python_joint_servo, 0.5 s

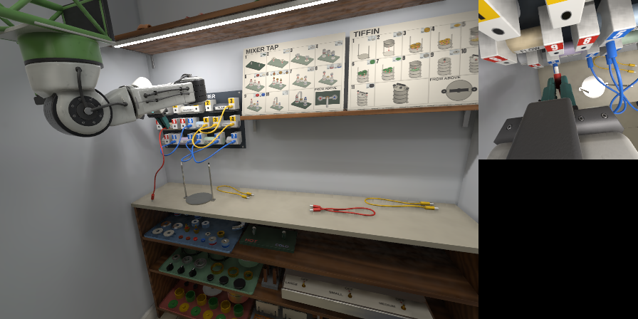R joints 21 97 -87 108 64 -89 88, 919 227 381, 55 -1 -83, -2 -100 0, 13. Torso joints 460. Base. Camera -36 -528 476, 90 34 -26, 33 -94 -7
arm.servo_j([0.362, 1.687, -1.525, 1.880, 1.110, -1.558, 1.542])
arm.gripper.move(0.013)
torso.move(0.460)
base.move(0.000, 0.000, 0.000)

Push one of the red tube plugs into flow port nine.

arm.servo_j([0.381, 1.699, -1.533, 1.890, 1.120, -1.544, 1.540])
arm.gripper.move(0.000)
torso.move(0.458)
